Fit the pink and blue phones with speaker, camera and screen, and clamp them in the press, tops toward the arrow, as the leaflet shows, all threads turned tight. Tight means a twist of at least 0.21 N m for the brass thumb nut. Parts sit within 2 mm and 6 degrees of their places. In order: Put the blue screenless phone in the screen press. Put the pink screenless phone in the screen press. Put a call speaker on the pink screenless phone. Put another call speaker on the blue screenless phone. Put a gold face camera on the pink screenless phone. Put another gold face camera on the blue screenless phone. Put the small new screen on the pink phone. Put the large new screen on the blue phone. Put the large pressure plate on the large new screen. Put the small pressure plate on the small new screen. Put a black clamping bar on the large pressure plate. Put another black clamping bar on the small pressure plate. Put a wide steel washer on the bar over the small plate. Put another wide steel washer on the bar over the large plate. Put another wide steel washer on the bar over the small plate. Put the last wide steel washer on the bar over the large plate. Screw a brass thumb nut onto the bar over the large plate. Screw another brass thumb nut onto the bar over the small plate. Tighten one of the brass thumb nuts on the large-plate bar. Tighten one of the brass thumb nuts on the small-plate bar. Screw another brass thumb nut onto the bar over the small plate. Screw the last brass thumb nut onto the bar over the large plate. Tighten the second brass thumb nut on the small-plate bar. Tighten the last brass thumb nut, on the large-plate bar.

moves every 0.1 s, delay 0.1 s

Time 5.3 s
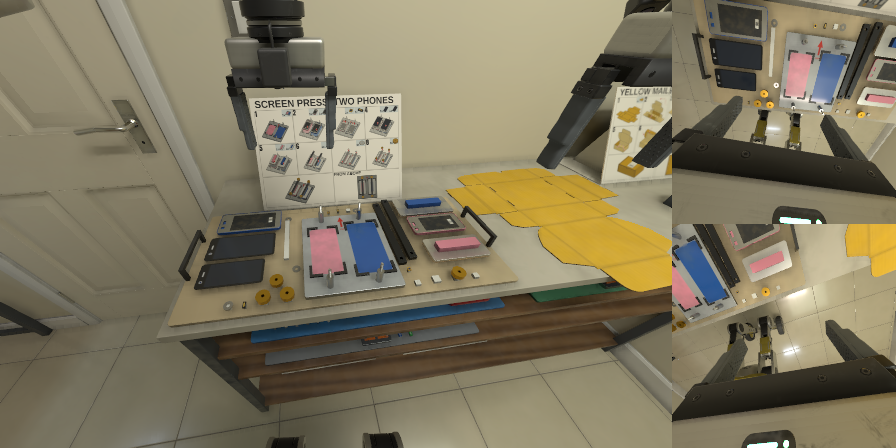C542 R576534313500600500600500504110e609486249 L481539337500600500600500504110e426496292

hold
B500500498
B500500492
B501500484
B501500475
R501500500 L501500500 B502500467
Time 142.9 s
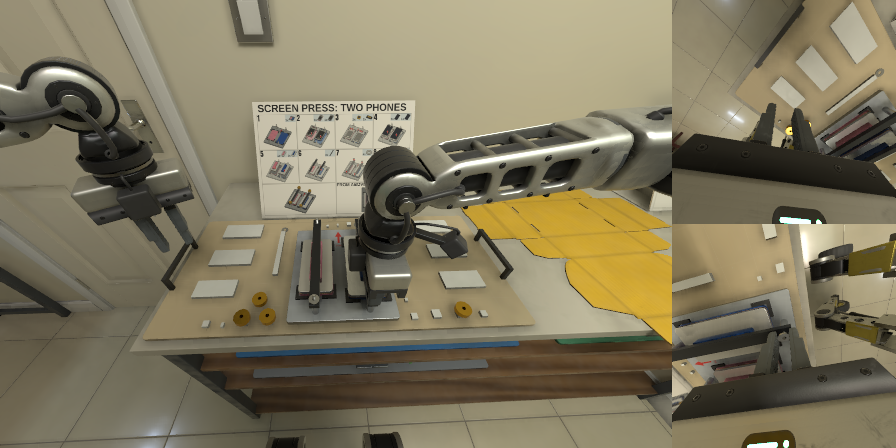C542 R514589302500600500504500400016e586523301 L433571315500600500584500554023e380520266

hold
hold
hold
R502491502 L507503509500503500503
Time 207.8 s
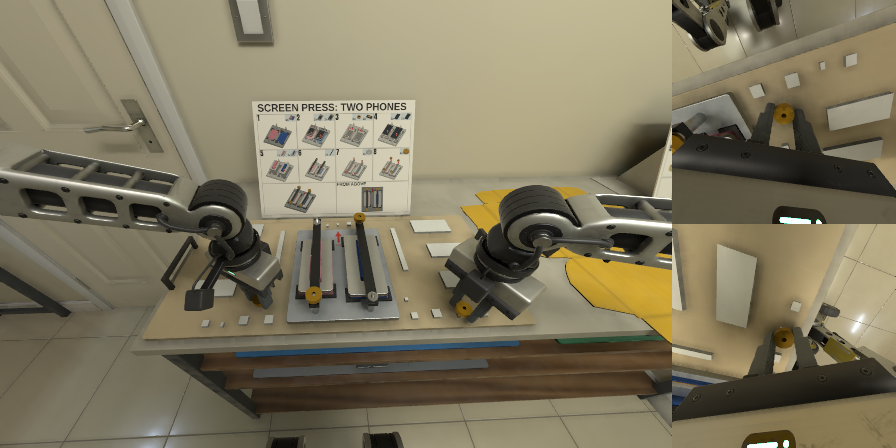C542 R557600301500600500554500416026e620534270 L462602307501600500411501546027e398521287

R499478500 L500475500
R496464500 L502461503
R490459500499497500500e496482507 L505455508500497500500
R479467501499484500500 L511463520500483500500
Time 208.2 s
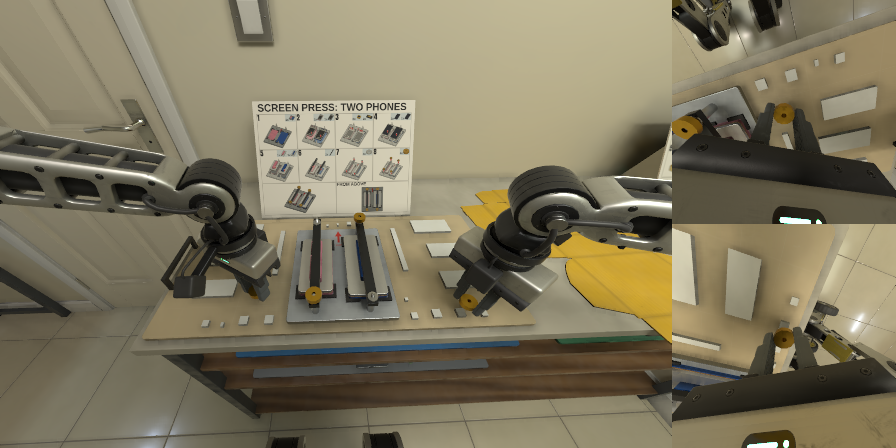C542 R556591302500600501554501416026e621532269 L463592307501600500411500546027e397517285

R469480501500470500500 L518479532500467500500
R460492501500461500500 L524492542499459500500e534491520
R456497502500459500500 L527497546500457500500
R453500502500459500500 L527499548501456500500
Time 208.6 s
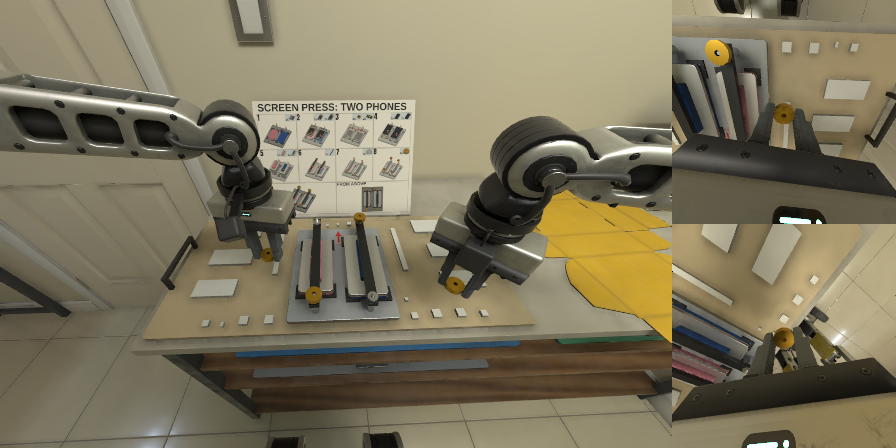C542 R544581302500600500581500442026e613526281 L470581319500600499400500507027e406511290

R453500501500460501500e462495534 L527500547501457500500
R458501500500463501500 L525501544500459500500
R466501501500468500500 L522501539500463500500
R474502501500474500500 L517503530501470500500
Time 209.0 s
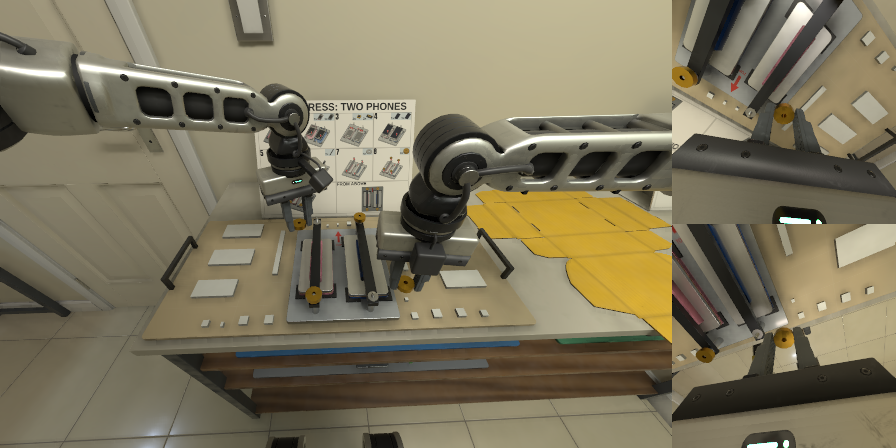C542 R525581302500600500600500497026e596524295 L481581339500600499415500447027e423511298

R481503501500481501500 L512504521501477500500
R487505500500490501500 L507506514501487500500
R491507500500496500500 L505508509
R495505500 L502506505
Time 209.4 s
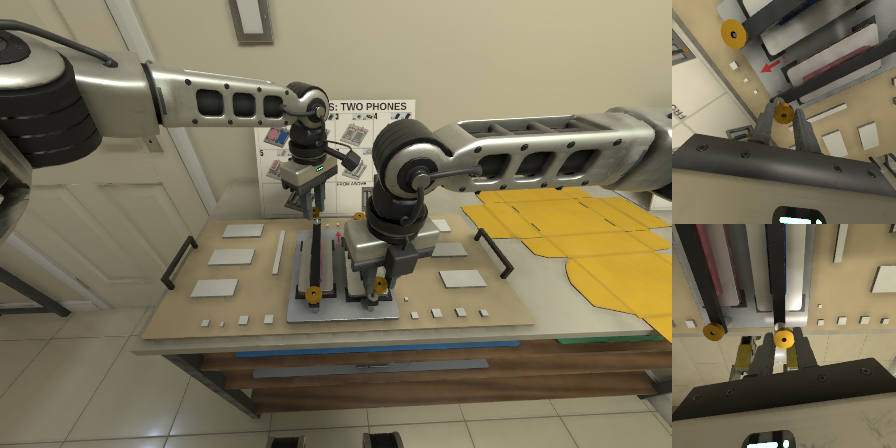C542 R516583302500600500597500525026e588525301 L487582349500600500438500421027e434515302

hold
hold
hold
hold
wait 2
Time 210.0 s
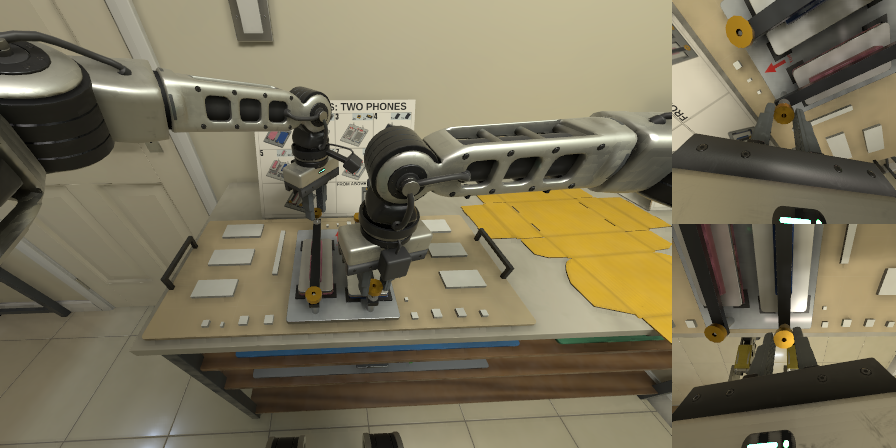C542 R514584302500600500596500526026e586526301 L487584350500600500438500421027e435516302

R500501500 L500501500
R500503500 L500503500
R501505500 L500505500
R501506500 L500506500
R500506500 L500506500
